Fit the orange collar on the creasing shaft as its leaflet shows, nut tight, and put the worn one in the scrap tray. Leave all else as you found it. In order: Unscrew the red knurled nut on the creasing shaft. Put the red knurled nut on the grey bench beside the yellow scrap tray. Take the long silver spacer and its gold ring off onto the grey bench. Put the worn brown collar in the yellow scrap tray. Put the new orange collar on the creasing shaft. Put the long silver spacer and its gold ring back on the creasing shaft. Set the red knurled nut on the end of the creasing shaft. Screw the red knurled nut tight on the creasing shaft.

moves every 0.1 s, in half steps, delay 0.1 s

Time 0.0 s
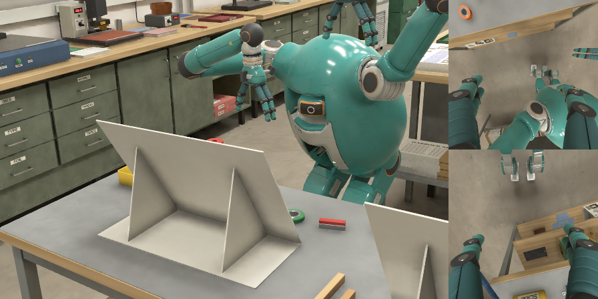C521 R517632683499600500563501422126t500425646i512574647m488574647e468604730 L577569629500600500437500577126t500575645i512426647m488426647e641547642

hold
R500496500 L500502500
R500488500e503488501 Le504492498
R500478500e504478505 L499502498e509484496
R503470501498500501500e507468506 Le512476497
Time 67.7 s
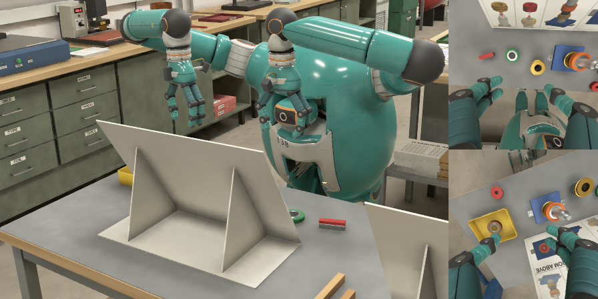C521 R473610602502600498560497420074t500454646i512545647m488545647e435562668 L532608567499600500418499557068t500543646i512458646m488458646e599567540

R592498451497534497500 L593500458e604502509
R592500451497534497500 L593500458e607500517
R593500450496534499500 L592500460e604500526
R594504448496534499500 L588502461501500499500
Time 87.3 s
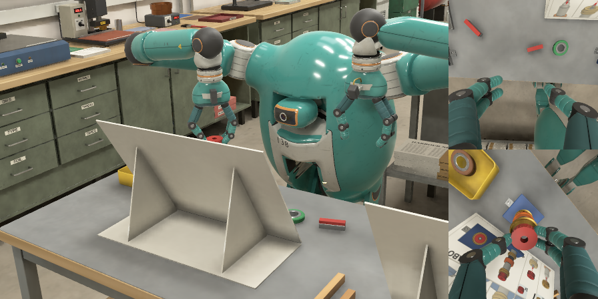C521 R488619587500600500600500499032t500475645i512524646m488524646e442570644 L571608549500600500418500557068t500543646i512458646m488458646e644568549

R503502500500608500500
R503502500500610500500e503480506
R501502499500610500500
R501502499500608500500
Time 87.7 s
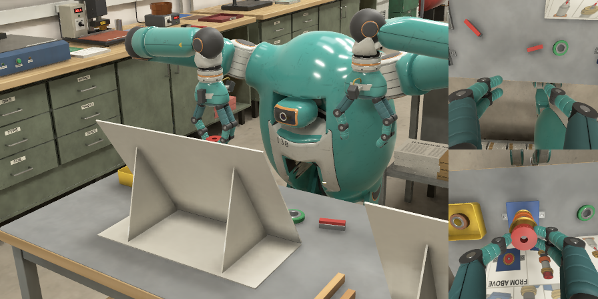C521 R488619587500600500575500434032t500475645i512524646m488524646e442568644 L571608549500600500418500557068t500543646i512458646m488458646e644568549

R501502499500610500500
R501502499500612500500e504478507
R501502499500608500500
R503502497501608499500
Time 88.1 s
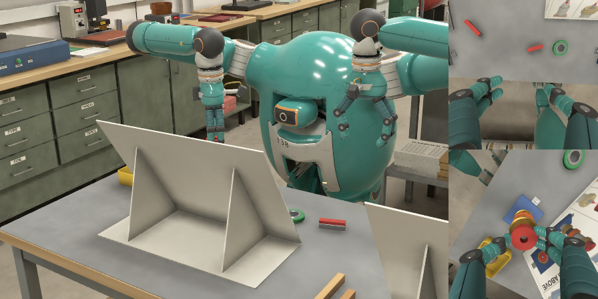C521 R489619587500600500503500400032t500475645i512524646m488524646e443564645 L571608549500600500418500557068t500543646i512458646m488458646e644568549

R503502497500610497500e504484504
R503502497499610499500
R503502497500610500500
R503502497501610499500e509478503
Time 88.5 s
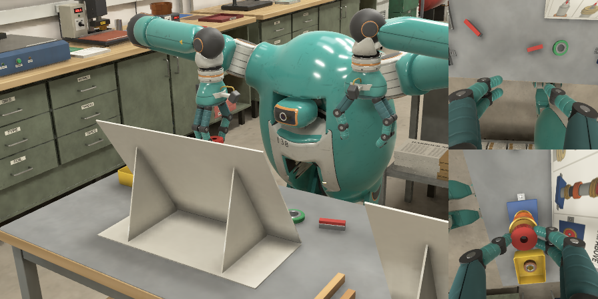C521 R489619587500600500429500429032t500475645i512524646m488524646e444560646 L571608549500600500418500557068t500543646i512458646m488458646e644568549

R501502496501610499500
R500502497500610500500
R500502497500610500500e511478502
R500502497499602499500
